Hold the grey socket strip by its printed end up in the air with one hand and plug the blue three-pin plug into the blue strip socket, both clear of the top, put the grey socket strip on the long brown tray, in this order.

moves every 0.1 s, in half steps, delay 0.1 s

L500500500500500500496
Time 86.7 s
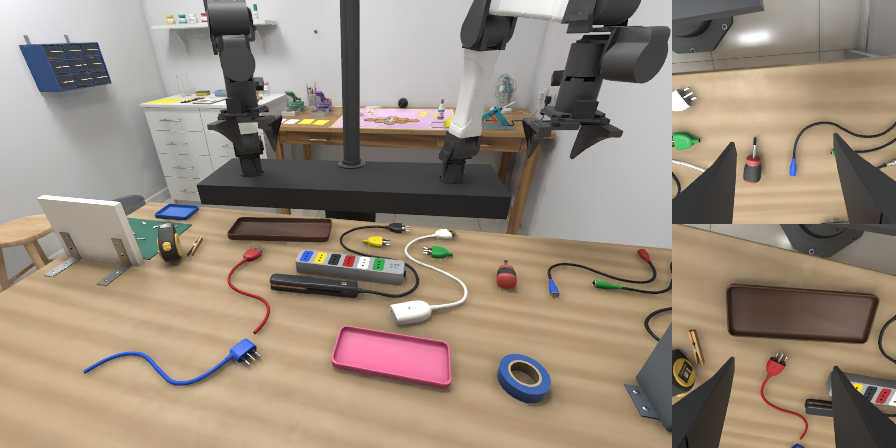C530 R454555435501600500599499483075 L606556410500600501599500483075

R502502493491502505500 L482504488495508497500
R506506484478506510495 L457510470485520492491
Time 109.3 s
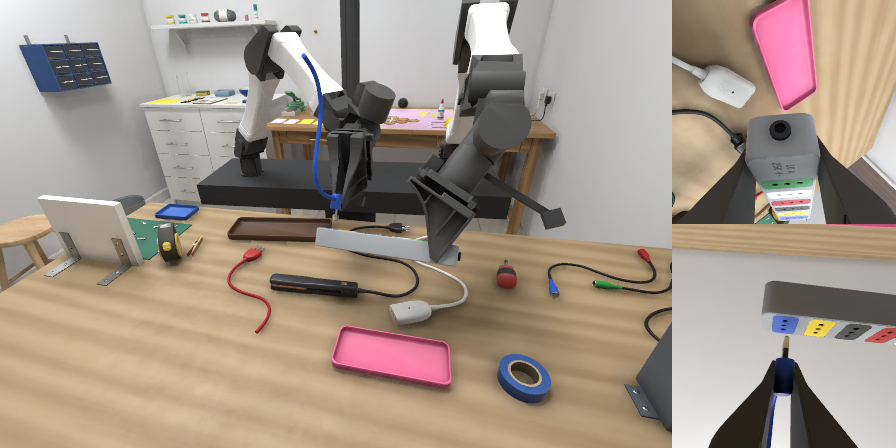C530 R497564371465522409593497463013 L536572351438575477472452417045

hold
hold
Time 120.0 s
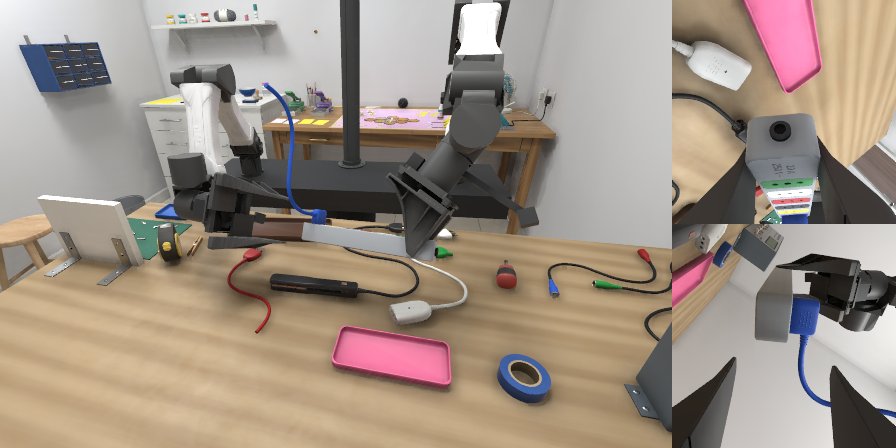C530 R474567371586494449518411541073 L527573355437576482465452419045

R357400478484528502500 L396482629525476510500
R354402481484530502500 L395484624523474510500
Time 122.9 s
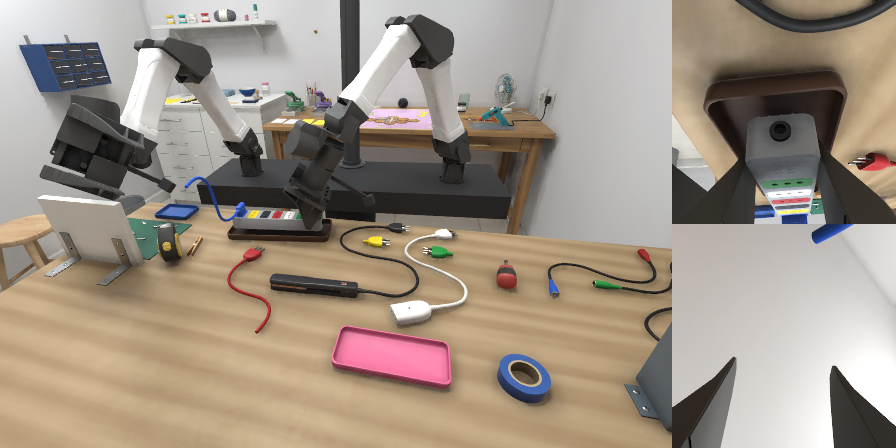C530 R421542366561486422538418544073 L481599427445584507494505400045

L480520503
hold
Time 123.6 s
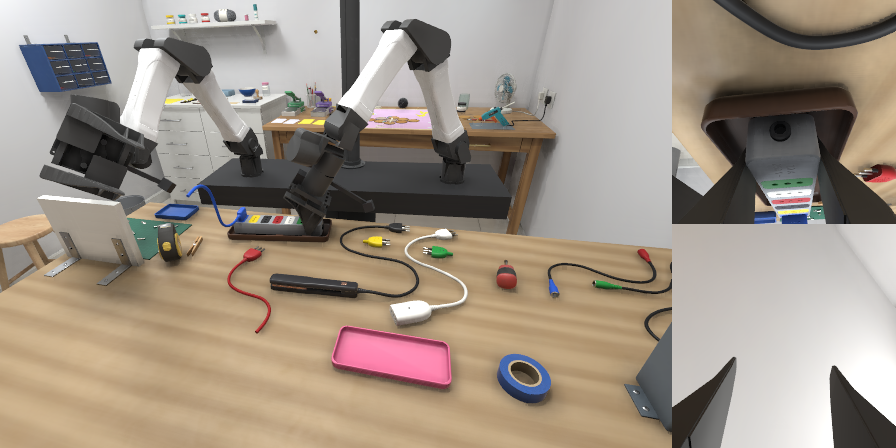C530 R421542366561486422538418544073 L481602428446584508494505400045

L479502499
L479508499503500512513
hold
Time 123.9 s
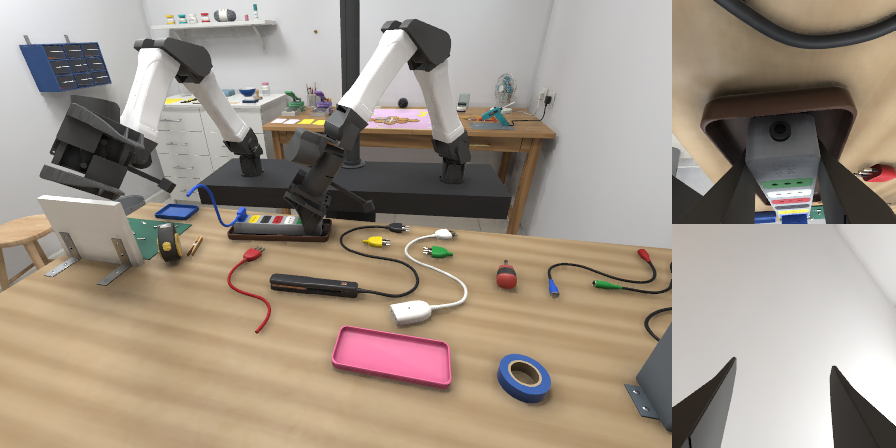C530 R421542366561486422538418544073 L481602428445583508493505400049

L486510502504500507500
L495514503
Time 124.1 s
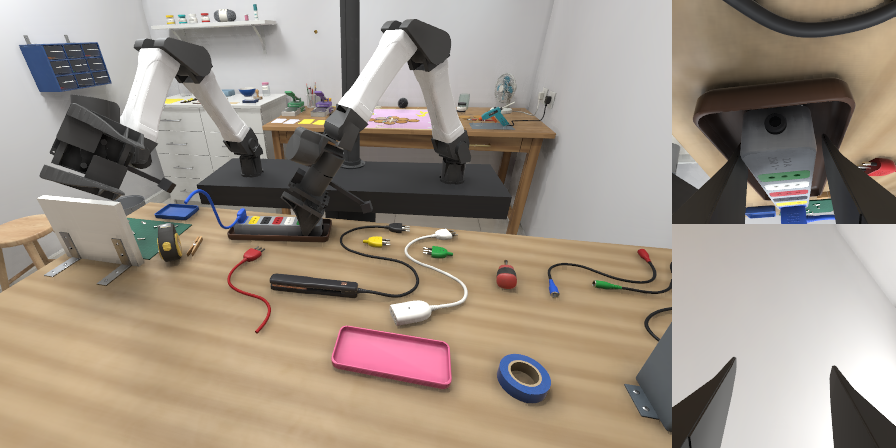C530 R421542366561486422538418544073 L479601427443582508493504400058

L502512508
L511486511507500494500
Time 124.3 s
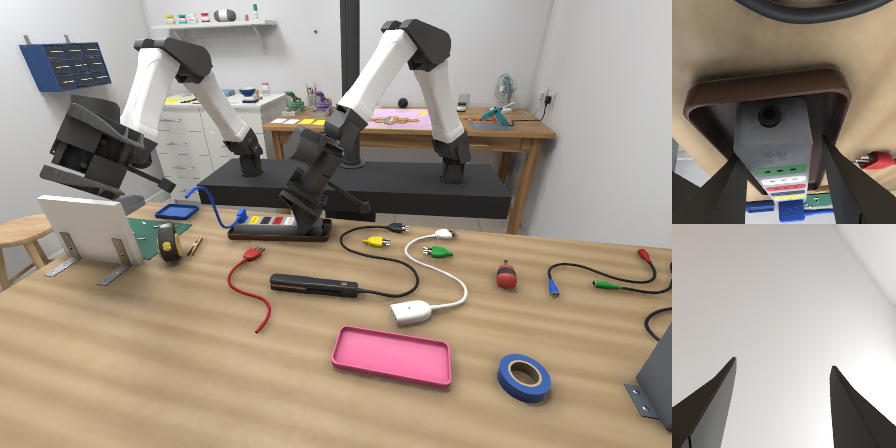C530 R421542366561486422538418544073 L478601427442581507493504400058

L522454513508500490500
L530422513507502488500
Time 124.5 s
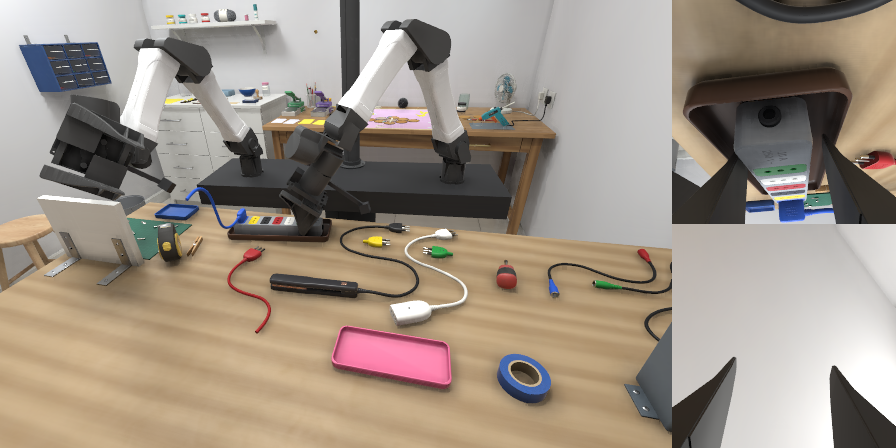C530 R421542366561486422538418544073 L478601427442581507493504400058

L531386508506504490500
L532348502
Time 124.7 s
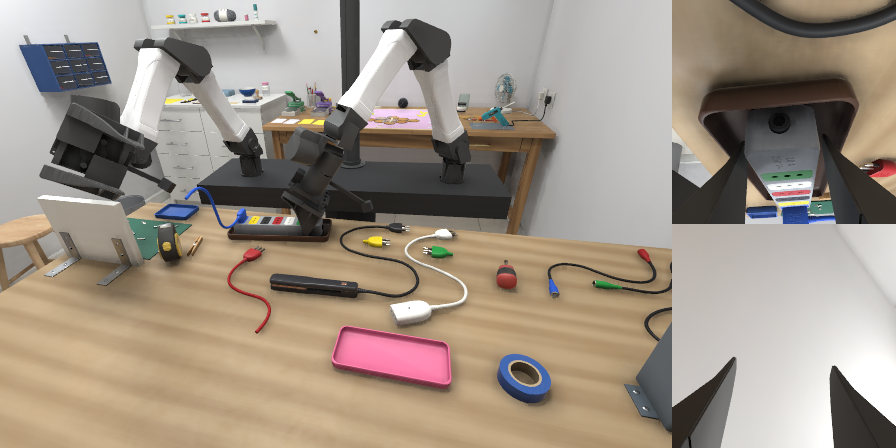C530 R421542366561486422538418544073 L481601428446583510493507400058

L536324496499504502500
L544314492496502507500
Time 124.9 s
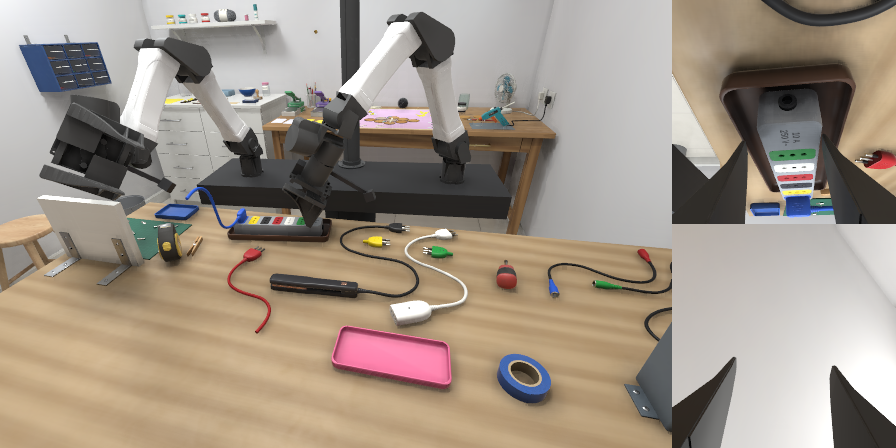C530 R421542366561486422538418544073 L483593429447584510493508401058

L549320489496500507500
L542362493498500507500
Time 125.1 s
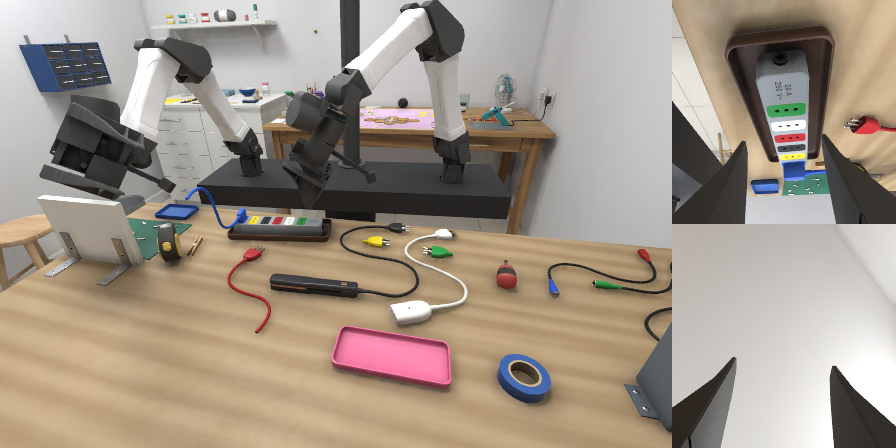C530 R421542366561486422538418544073 L484581427445583509492505400058

L533410499
hold
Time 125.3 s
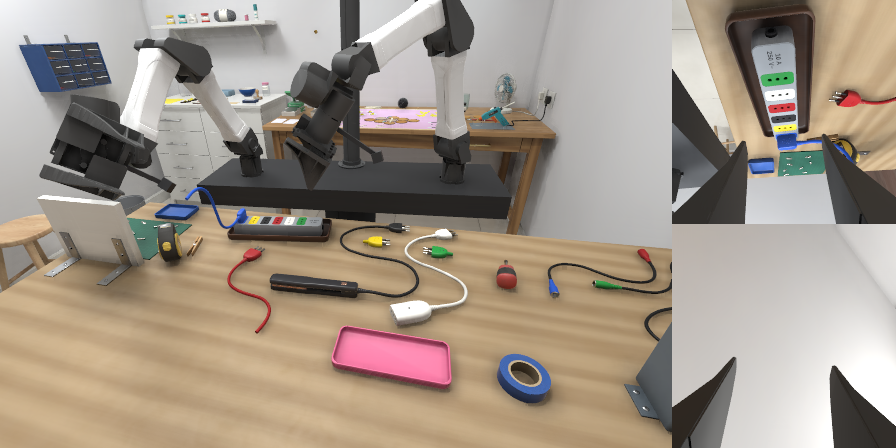C530 R421542366561486422538418544073 L486566426442581506493502400058

hold
hold
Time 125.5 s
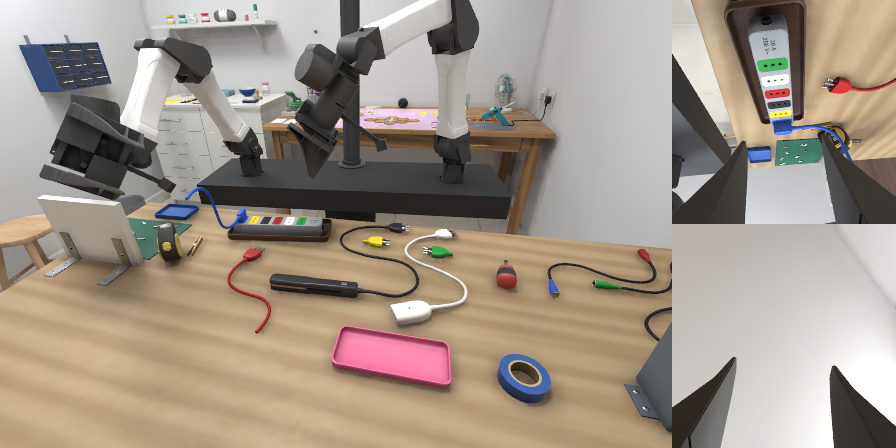C530 R421542366561486422538418544073 L488564426442581506493502400058

R508470506
hold
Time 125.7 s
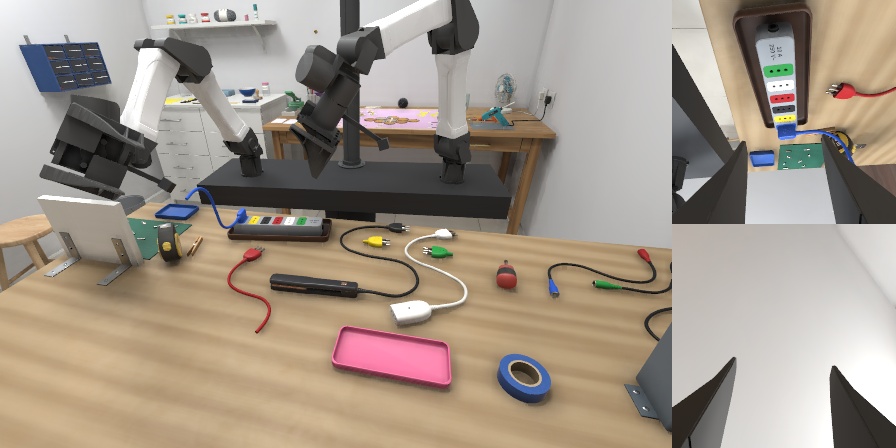C530 R421542366561486422538418544073 L489565426443582507493504400058

hold
hold
